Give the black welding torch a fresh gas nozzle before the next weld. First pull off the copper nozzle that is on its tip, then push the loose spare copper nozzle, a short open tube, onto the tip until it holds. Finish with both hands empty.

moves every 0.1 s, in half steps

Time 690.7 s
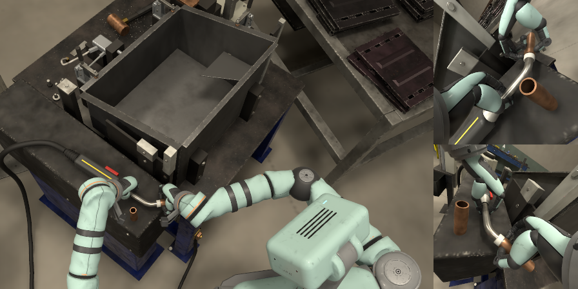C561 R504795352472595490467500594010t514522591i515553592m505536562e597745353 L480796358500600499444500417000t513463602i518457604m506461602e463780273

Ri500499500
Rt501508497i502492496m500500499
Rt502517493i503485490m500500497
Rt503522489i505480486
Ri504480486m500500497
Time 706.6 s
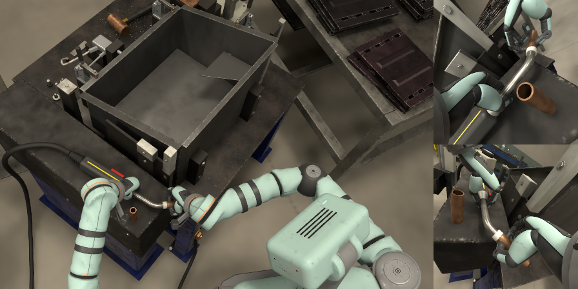C561 R511795351472595490467501594005t520528590i515554593m505538553e602746356 L482797358500600500443500418000t516459601i518454605m507459603e463780273

hold
R511498496
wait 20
R512498495
hold
Lt502474482
hold
hold
R514498496
hold
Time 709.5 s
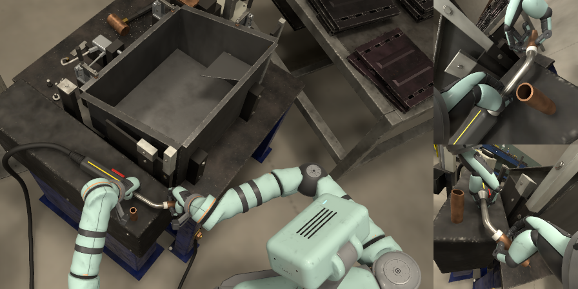C561 R511795351472595490467501594005t521528590i515554593m505538553e603746356 L482797358500600500443500418000t516459601i518454605m507459603e463780273

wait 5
R512498495
hold
hold
R514498496
hold
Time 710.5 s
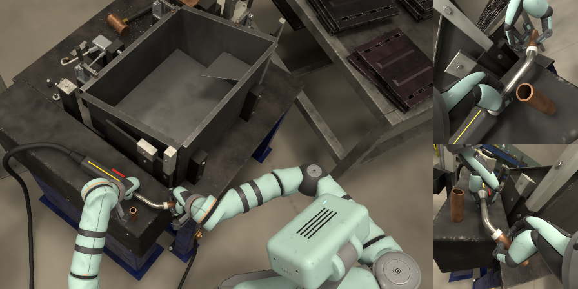C561 R512795350472595490467500594005t521528590i515555593m505538553e603746357 L482797358500600500443500418000t516459601i518454605m507459603e463780273

hold
hold
hold
hold
R514498496
hold
hold
hold
hold
hold
R512498495
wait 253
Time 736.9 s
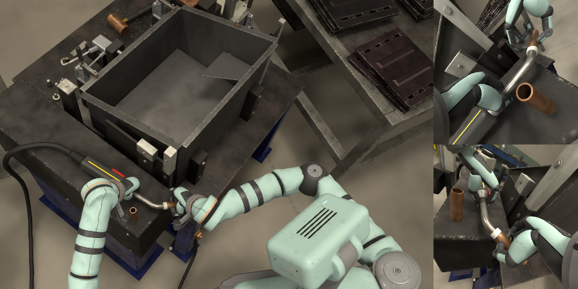C561 R512795350472595490467500594005t521529590i515554593m505538553e603746357 L482797358500600500443500418000t516459601i518454605m507459603e463780273

hold
hold
hold
hold
hold
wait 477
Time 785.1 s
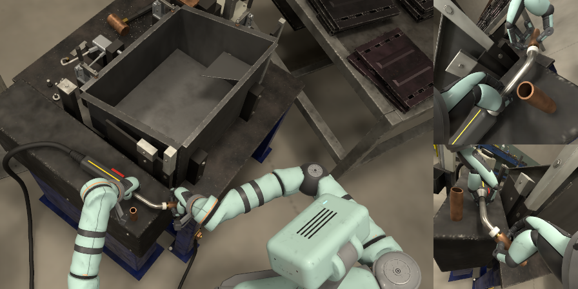C561 R513795350472595490467500594005t521528590i515554593m505538553e604746357 L481796358500600500443500418000t516459601i518455605m507459603e463780273

hold
hold
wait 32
R510496498
R513498498
R517498499e509494505
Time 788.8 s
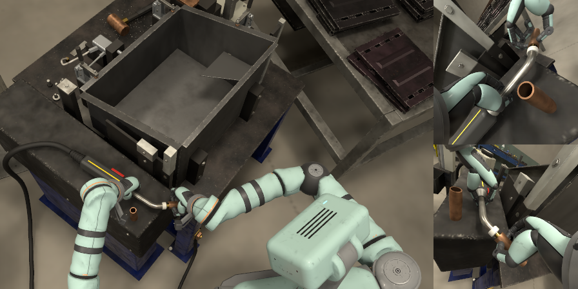C561 R513795351472595490467500594005t521528590i515554593m505538553e604746357 L481796358500600500443500418000t516459601i518455605m507459603e463780273

R521498500
R523498498
R525500498
R524500500
R521498500
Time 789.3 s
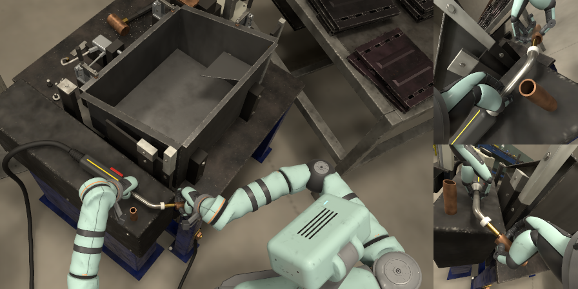C561 R518796351472595490467500594006t518527590i515553593m505538553e608745359 L480796358500600500444500417000t515459601i518455605m506459603e463780273

R527498502t499516490i504480488m500500499 Lt503476485i497523487m498507497
R536500505t498512493i503484491m500501498 Lt503475483i497524486m498507496
R547500507t498508495i502488494 Lt504473482i497525485m498508496
R554500508
R557502510t499510495i503487493m500500501
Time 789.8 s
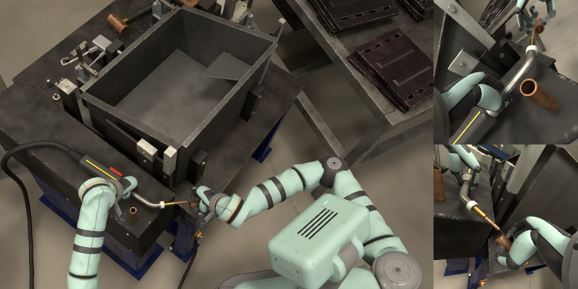C561 R530797353472595490467500594007t517525590i515552593m505539551e618746363 L480796358500600500444500417000t515459601i518455605m506459603e463780273

R555502510501500498500
R540500506t500513493i503486492 L498496499
R526498504t500516491i501484490 L493496499
R513498501 L479494503
Rt502512494i494489493 L469494505
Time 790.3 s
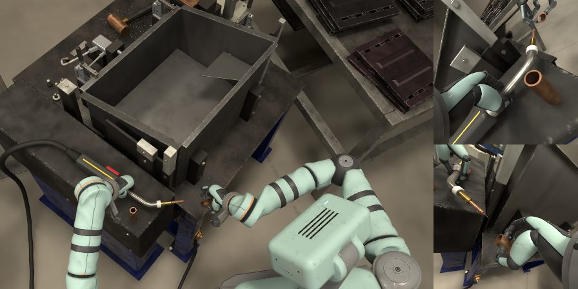C561 R537797355472596490467500594007t515525590i517552593m505538552e626746365 L477796359500600500444500417000t515459601i518455605m506459603e463779273

Rt503511494i498490494 L470494503
L479494503
Ri502490495 L490494502502500501500
L498494499
hold
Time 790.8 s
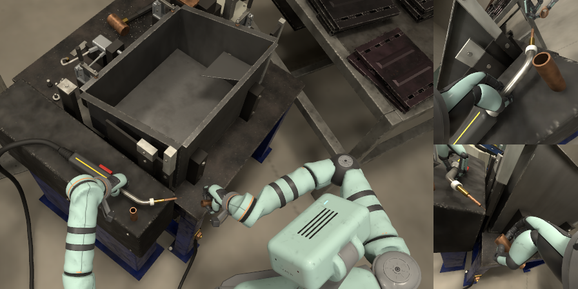C561 R537797355472596490467500594007t518525590i515552592m505538552e626746365 L473796360500600500444500417000t515459601i518455605m506460603e462778274

Lt505473481
hold
hold
R500504506501500498500 Lt503481489i498517492m498506497
R497516513502500494500 Lt501495498i499504499m499501500
R489534525506498487500e477504493 Lt500501500i500499500m500499500
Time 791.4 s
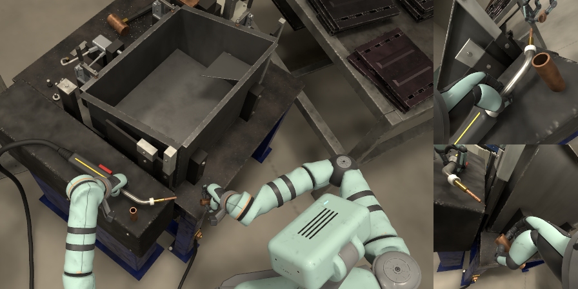C561 R537801357476597491466500594007t518525590i515552592m505538552e625747365 L473796360500600500444500417000t514460601i518454606m504459603e462778274

R483552538507498482500e465510488 Lt501502500i501499500m502499500
R480568544509498481500t502512494e461526484 L501494498i500499499m501498499
R479582543507498482500t502514492i503488494e459538477 Lt500502500i500499500m501498500
R483588535506500487500t502517491i503486492e463546473 L501494498t499509502i500493500m501491501
R487588524505500494500t501519489i503483490e468550470 L503494497t498518503i500488500m501483501
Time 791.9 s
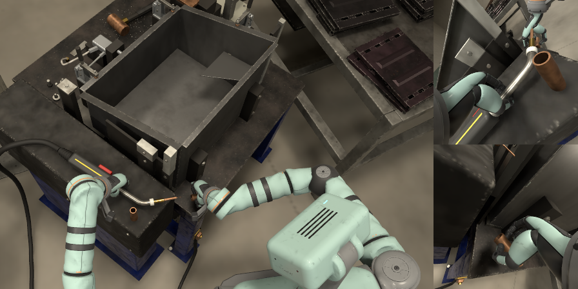C561 R531823368492600497465500594007t519525590i516552592m505538552e615754360 L473797360500600500444500417004t515466602i519449606m507451605e462778274

R491582513t501520488i502481488e477548472 L505494497t498522503m499483500
R493568508t501522486i504480487 L510492495t498520501m496485499
R497548503502500501500 L515494492500498500500t499508500i499497500m497495500
R500530500 L519494490t499500500m498501501
R501518498t500520487i504481488 L522492490500498500500t500496500m499504501
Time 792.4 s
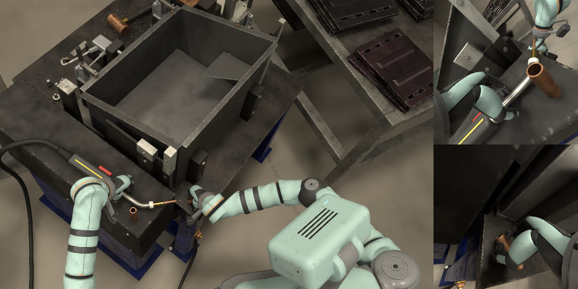C561 R530838370492600497465500594006t520526590i515552593m505538552e610764354 L476796358500600500444500417033t512484604i518440605m504437605e462778273

R501510498t500516490i503485491m500500499 L522490490
R503504500t500512493i502489495 L518492492
Rt499510494i501491496 L512494495m500501500
Rt499511494i501490495 L505496497500498500500
R501500498t500513493i503487494m500500501
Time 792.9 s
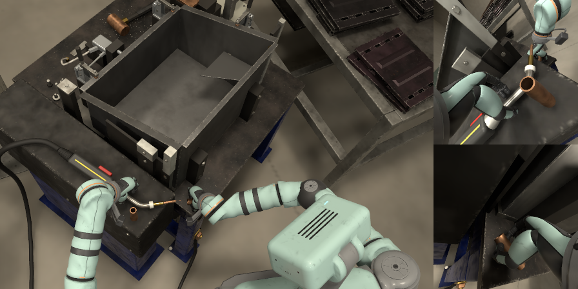C561 R530839370492600498465499594007t520526590i515552593m505538551e610765353 L479795357500600500446500416030t513482604i518440605m503439605e462778271

Rt500516491i503485492 L503496500500500500500
Rt500518490i503483491
Rt500520488i502481487 L501496498
Rt500522487i503479486
Rt500514493i501486492 Lt500496500i500505500m500505500
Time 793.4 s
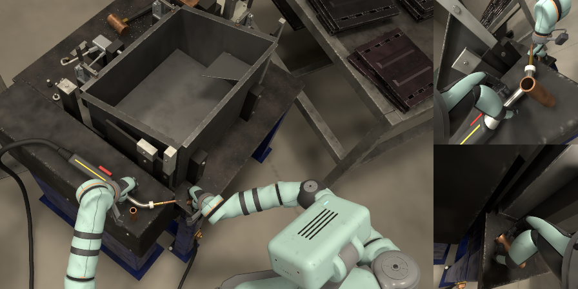C561 R529839370492600498465499594007t519526590i515552592m505538552e610765353 L479795357500600500445500416030t513482604i518440605m503439605e462778271

Rt501502499i501497499 L503496497
Rt501499500i501501501 L502496494t500496500i500505500m500505500
Rt501498500i501502501 L501496493500498500500t500496500i500506500m500505500
Rt500497500i501502500 Lt500496500i500505500m500505500
Rt500497500i501503500 Lt500496500i500506500m500505500
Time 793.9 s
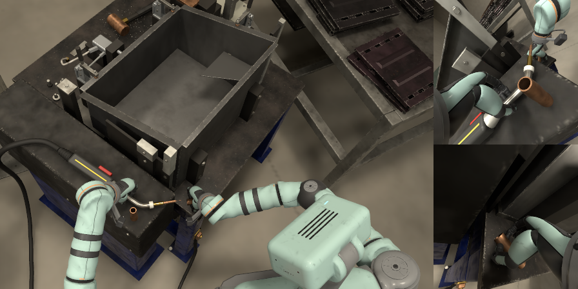C561 R530840370492600498465499594010t521523590i516555593m505538552e610765353 L479795356500600500446500416016t513476604i518448606m503447606e462778270

Rt497492501i499509499m500499503 Lt500496500i500501500m500506500
Rt495489502i498513499m500500505 Lt500496500m500500499
R503492497t494492502i497509499m500500505 Lt500497499i500504499m500502499
R503484497t495496500m500500505 Lt502482494i499515495m500507497
R503474500m500499504 Lt504470485i499524489m501513494
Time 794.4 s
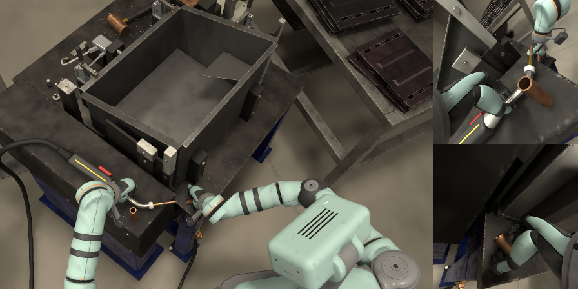C561 R530838370492600498465499594026t514513591i513566592m505538559e610765354 L479795356500600500446500416010t513473604i517451606m503450605e462778270

R501458498m500499504 Lt505464479i499527485m501515492
R502442494m500499503e504466517 Lm501513493
R504426490e506456521 Lt505464479m500514493
R502412486e506452521
R503402481e504448520
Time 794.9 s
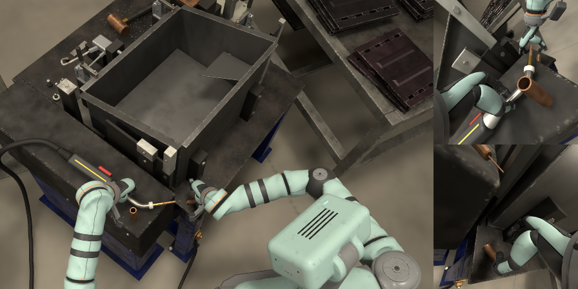C561 R530819368491600498465499594025t513513591i513566592m505537562e613755359 L479795356500600500446500416008t513472604i517451605m502451605e462778270

R501398474e501444517
R501398469
R502398467
R502398464
R502402464
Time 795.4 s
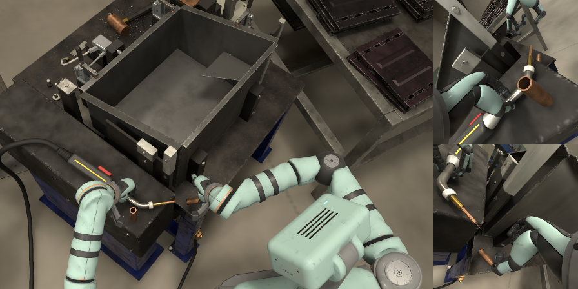C561 R530792360491600498465499594025t513513591i513566592m505537562e613739362 L479795356500600500446500416008t513472604i517451605m501451605e462778270

R501414469
R501430474
R502452483
R502472491
R501486496
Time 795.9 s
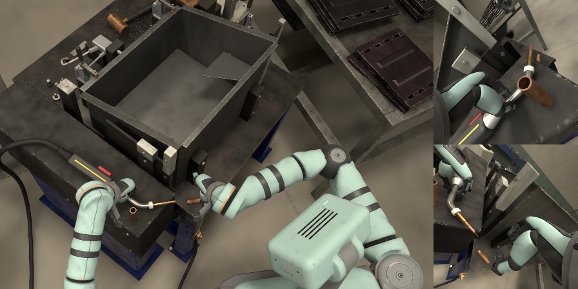C561 R530779355492600498465499594025t513513591i513566592m505537562e611728362 L479795356500600500446500416008t513472604i517451605m501451605e462778270

R503494497
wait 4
L501496498
Lt504465479i499526486
hold
hold
hold
Rt500497505i500504506m500500507
Rt502490511i501512512m499508525
Rt501482512i502519511m498531539
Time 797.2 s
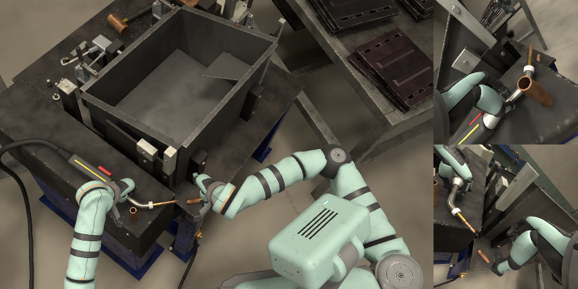C561 R530779355492600498465499594031t514510596i513571598m505536571e611728362 L479795356500600500446500416008t512472604i518451605m501451605e462778270

Rt501481508i504515507m499551535
Rt500486503i504508502m499540520
Rt499494500i503504500m500525503
Rt498497499m500511499
Rm500507499
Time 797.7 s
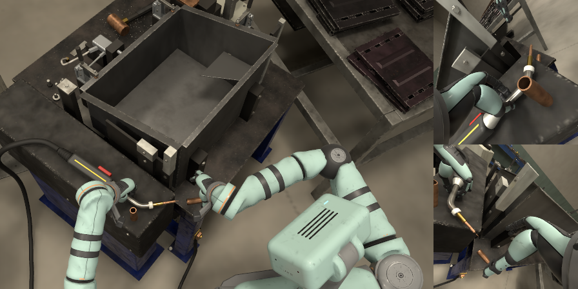C561 R530779355492600498465499594080t514491604i518588605m503586605e611728362 L479795356500600500446500416008t512472604i518451605m501451605e462778270

hold
R498498496501494498500
R494502492503482497500e498502499
R486508488505470497500e498506499
R479510482510458495500e496514499
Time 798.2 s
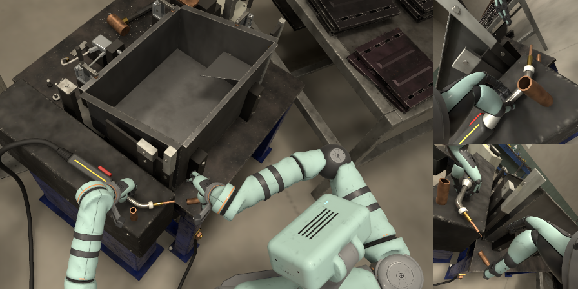C561 R528780354494600499453498588080t512489603i518589604m503589605e611728362 L479795356500600500446500416008t512472604i518451605m501451605e462778270

R473514479515444495500e496520499
R467514477521432494500e496522499 L501496498
R464512471528424495500e494524498
R459510467537418497500
R458508466544412501500
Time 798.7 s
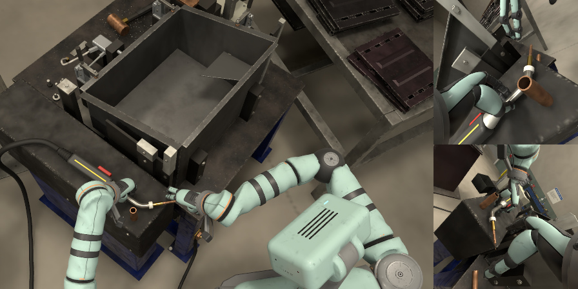C561 R518784348495598520409487539080t512489603i518589604m503590605e609733361 L479795356500600500446500416008t512472604i518451605m501451605e462778270

R458506463550410504500e497530497
R459500462557412507500e495532496 Lt504465480i499527485m503515492
R460496460560416510500e497530495
R465494459559422514500e497526495
R472492459555432516500e498522496
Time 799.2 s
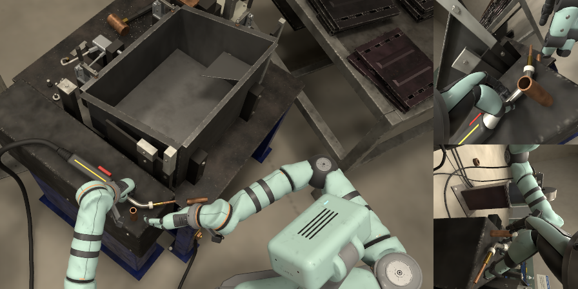C561 R505784339460576551413485454080t513489603i518589604m503590605e607740360 L479795356500600500446500416008t512472604i517451605m502451605e462778270

R479490460551442515500e498520496
R484490467542454516500e497516497
R490492475531468513500e498512499
R496494483519480509500e498508499
R499494492509490502500e500504497
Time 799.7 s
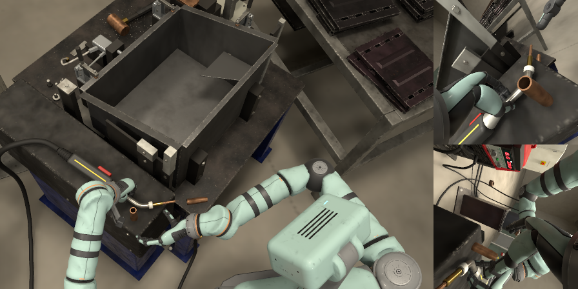C561 R499782331432551553438499421080t513489603i518589604m503590605e607743359 L479795356500600500446500416008t512472604i517451605m502451605e462778270

hold
hold
hold
hold
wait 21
R498500499t500509502i500496501m500496500
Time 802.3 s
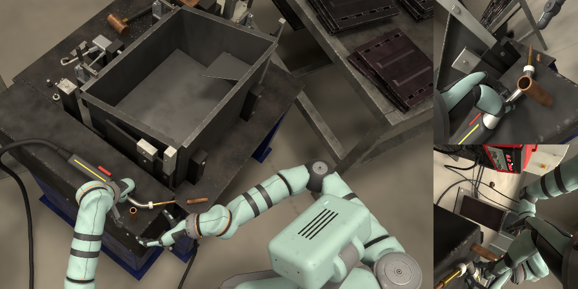C561 R499782331431550552439500421080t513489603i518589604m503590605e607744359 L479795356500600500446500416008t512472604i517451605m502451605e462778270

R495502503t500515502i500491501m500491500
R491504508t500516501i500488501m500488500
R485508511t500512500i500488500m500488500
R481510513t500510500i500489500m500488500
R481510513i500489500m500488500
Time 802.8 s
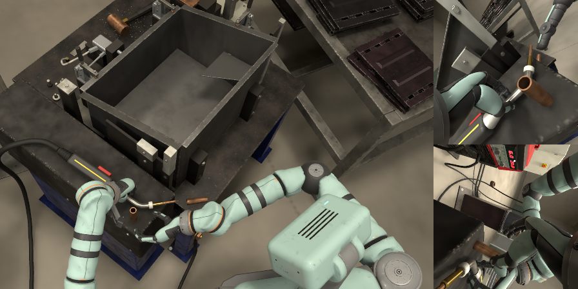C561 R495785334431551552439500421050t513509605i518572606m503573605e604744357 L479795356500600500446500416008t512472604i517451605m502451605e462778270

R483512514t500508500i500489500m500488500
R483512514t500508500i500499500m500500499
R483512514t501521496i500492499m500497499
R482510511t500502500i500498500m500497500
R485508511t501507499i500490499m500494500
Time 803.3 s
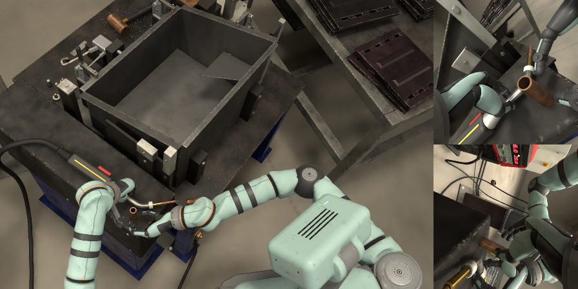C561 R489789338431550552439500420027t513523604i518562605m503564605e600745355 L479795356500600500446500416008t512472604i517451605m502451605e462778270

R486508509t500492501i500501500m500497500
R488508511m500499500
R489506509
R493502505
R496500502
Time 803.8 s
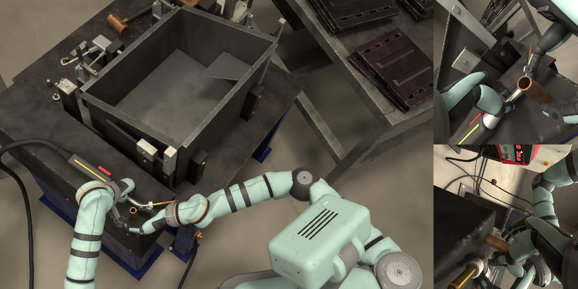C561 R486791341431551552439500420033t513517604i518563605m503562605e597745353 L479795356500600500446500416008t512472604i517451605m502451605e462778270

hold
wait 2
Rt500505500i500495500m500496500
hold
Rm500496500
Rt500504500i500495500m500496500
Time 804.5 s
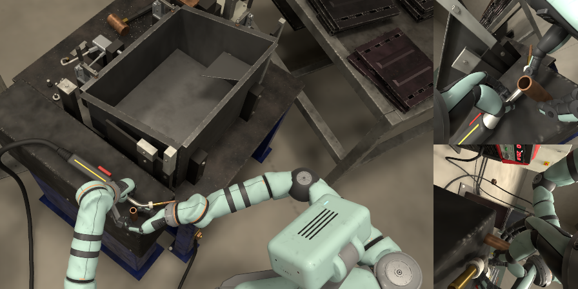C561 R486791341431550552439500420025t513521604i518558605m503559605e597745352 L479795356500600500446500416008t512472604i517451605m502451605e462778270

Ri500495500m500496500
Rt500503500i500495500m500496500
Rt500503500i500495500m500496500
Rt500503500i500499500m500496500
Rt500499500m500496500
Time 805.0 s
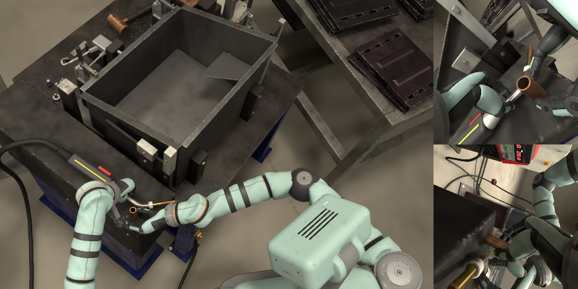C561 R486791341431550552439500420017t513524604i518553606m504553605e597745352 L479795356500600500446500416008t512472604i517451605m502451605e462778270

Ri500501500m500495500
Rt500504499i500496499m500500499
Rt501512497i500492498m500499499
Rt501518494i500488496m500498498 Lt503465480m502515493
Rt501517495m500496499
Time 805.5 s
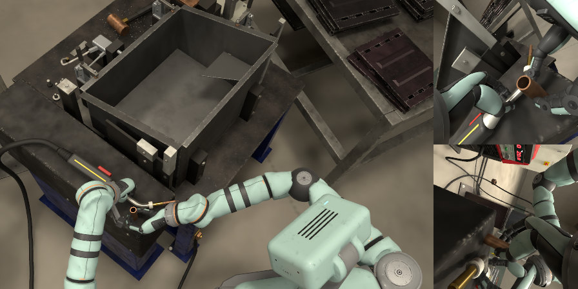C561 R486791341431551552439500421014t513525604i518552605m503552605e597745352 L479795356500600500446500416008t512472604i517451605m501451605e462778270

Rt501513496i499491497
Rt501509498i499493498m500496499 Lm504516491
hold
Lm503515492
Rt501511497 Lm499512495
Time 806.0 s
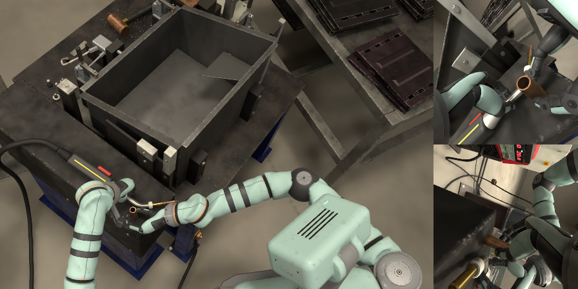C561 R485791341431551552439500420014t513525604i518552605m503552605e597745352 L478795356500600500446500416008t512472604i517452605m506451605e462778270

R504494498 Lm498510495
R505490497
R512482492 Lm499513494
R522472484
R531466477
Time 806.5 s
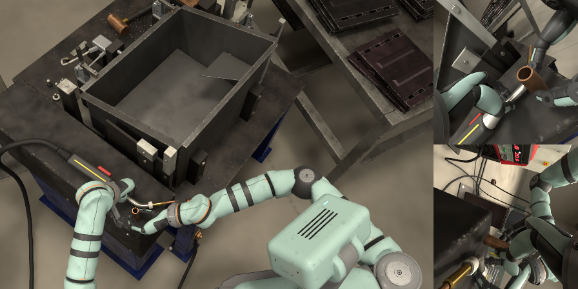C561 R488788339431551552439500421014t513525604i518552605m503552605e599744354 L479795356500600500446500416008t512472604i517452605m503451606e462778270

R541462472t502512496i499492497 Lm501514493
R539464470t502514496i499491497m501496498
R528474477t502515495i499490496
R517484486 Lt504465480m499513493
Rt501516495i499489496m500495498
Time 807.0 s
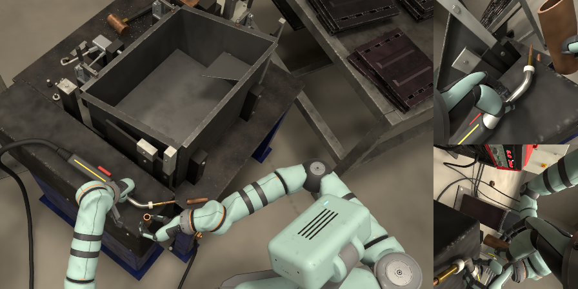C561 R496781333431550553439500421013t513526604i517551605m504552605e605742358 L479795356500600500446500416008t512472604i517452605m505451606e462778270

hold
Lm502514492
hold
R503496497
Lm499512494
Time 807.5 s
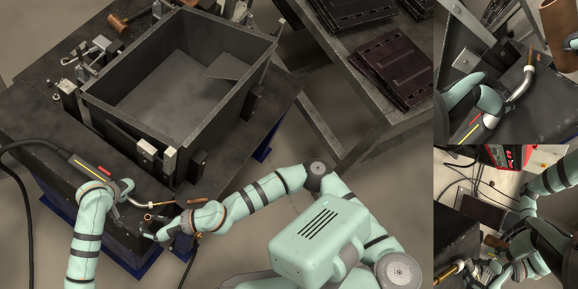C561 R496781333431551552439500421013t513526604i517552605m504551605e605742358 L478795356500600500446500416008t512472604i517452605m507451605e462778270

R506498500500502500500e499496502
R509500505497510497500e497490500
R515504510492518491500e496484499
R522508514488528487500e493472499
R528512519482540481500e487458497
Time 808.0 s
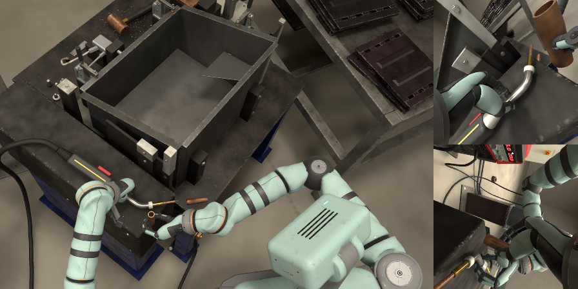C561 R499783336442557558429500429013t513526604i517552605m504551605e604738358 L479795356500600500446500416008t512472604i517452605m506451605e462778270

R536516526470552477500e482446493 Lt505465480
R543518527457568473500e479434487
R550516531441584473500e481436486
R555516534419602480500e500456497
R556512536405612497500e528492516
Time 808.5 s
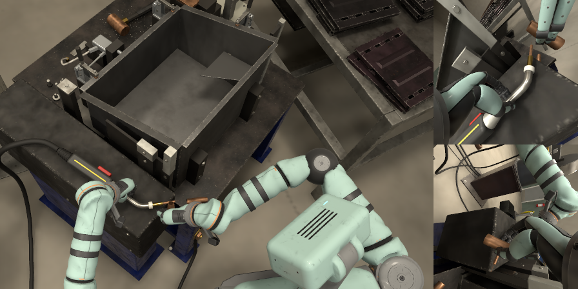C561 R513790344497592539400499494013t513526604i517552605m504551605e601724357 L478795356500600500446500416008t512472604i517452605m506451605e462778270

R553508533410610515500
R547506531425598528500
R542506528443584532500
R539504526458572533500
R534502525470564532500
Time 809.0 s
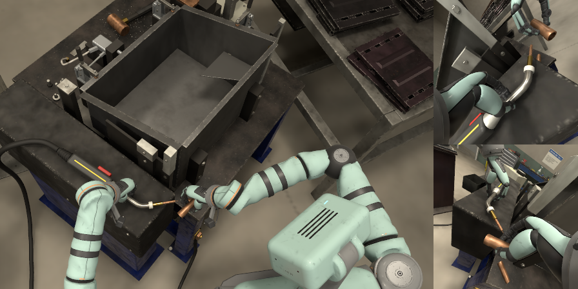C561 R524793351478596481433500574013t513526604i517552605m504551605e619734365 L479795356500600500446500416008t513472604i517452605m506451605e462778270

R531500522479556530500
R528500519485550527500e536538505 Lm498513493
R525498517490542521500e524522503
R521498513494532516500e516516500
R516498509498522511500e510512501
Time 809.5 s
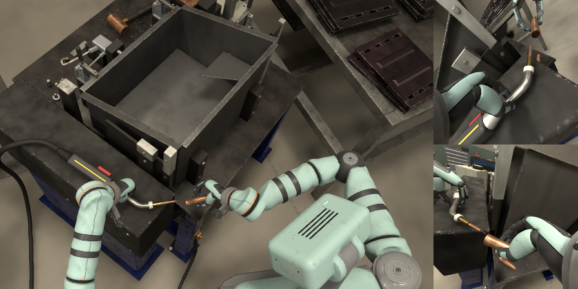C561 R531793356449585484471500596013t513526604i517552605m504551605e629743366 L479795356500600500446500416008t512472604i517452605m501451605e462778270

R509498505499512507500e504506501
Re500502500
R501496498500502500500
hold
hold
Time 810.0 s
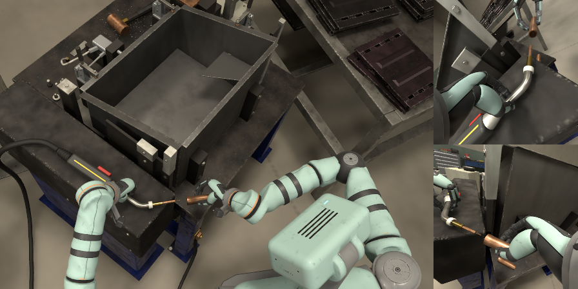C561 R531793357446583487477500597013t513526604i517552605m504551605e629744366 L479795356500600500446500416008t512472604i517452605m501451605e462778270

R500498500
R497500500
R492502501 Lm503514493
R487504502
R483502501
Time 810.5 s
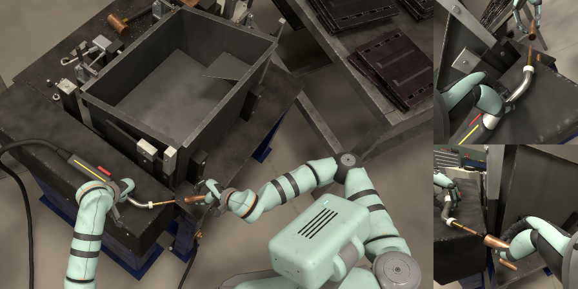C561 R529794358446583487476500597013t513526604i517552605m504551605e627745366 L479795356500600500446500416008t512472604i517452605m503451605e462778270

R480500496
R477498493
R475496492
R474496490
R474496490
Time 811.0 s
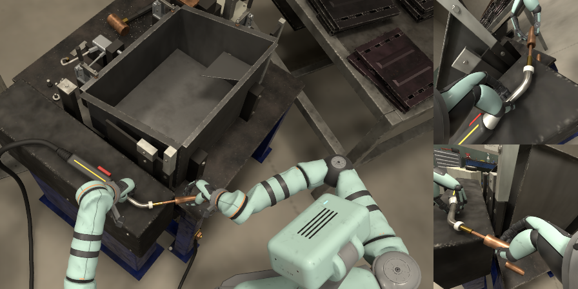C561 R522795357446583487476500597013t513526604i517552605m504551605e621746364 L479795356500600500446500416008t512472604i517452605m503451605e462778270

R475496492e474498490
R475496492e474496490
R482494493
R490496496
R495496496
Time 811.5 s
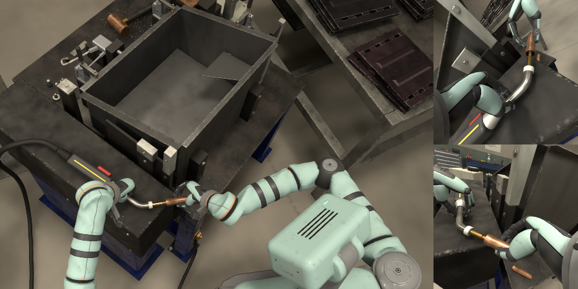C561 R516794355446583487476500597013t513526604i517552605m504551605e615746362 L479795356500600500446500416008t512472604i517452605m503451605e462778270

hold
hold
hold
R503498500500500503500t500515495i501489497m500494498
R500498500
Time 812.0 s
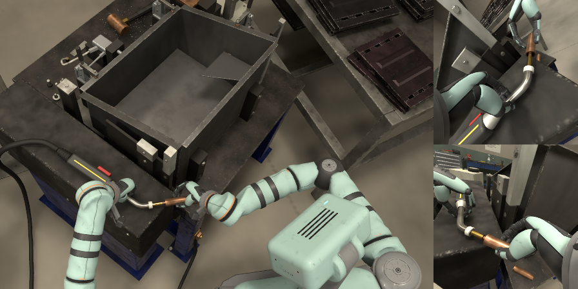C561 R515795355445582487476500597013t512526604i518551605m503552605e615746362 L479795356500600500446500416008t512472604i517452605m503451605e462778270

R498496499
R494496498
R491498495499498502500
R488496495
R487496494
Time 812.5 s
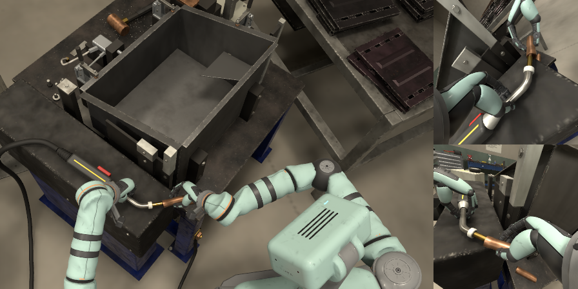C561 R513795355445582486476500597012t510526604i519550605m503552605e613747361 L478795356500600500446500416008t512473604i517452605m503452605e462778270

R485496493t504516495i498492497m500493497
R485496493 Lt507463480i499524487m501513493
R487496494t508516496
Rt510517495i500494498m501494497
hold
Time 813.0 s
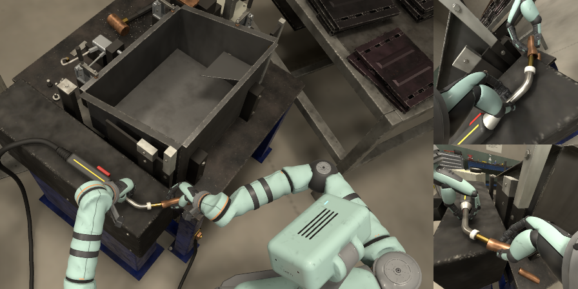C561 R511795354445582486476500597012t508525604i517548604m503551605e611747360 L478795356500600500447500415008t512474604i518453605m505453605e462778270

Lt507462478m499512493
hold
hold
R500498497
R504498498t509517495
R510498501
